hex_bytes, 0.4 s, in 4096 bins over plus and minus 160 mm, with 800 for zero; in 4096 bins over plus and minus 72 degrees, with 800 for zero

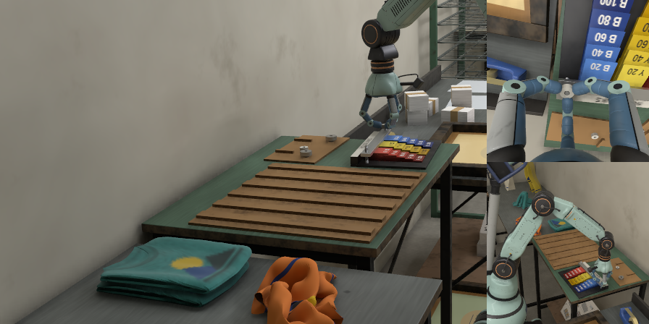R 339 517 2078, 2 100 -1, -69 1 -72, 18, tips 0 -19 132, 13 8 131, -15 8 132. Base. Camera 559, -2 27 96, 100 7 0

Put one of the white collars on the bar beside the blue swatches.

80380A865800800800E3E800800800800800800800800800800800800
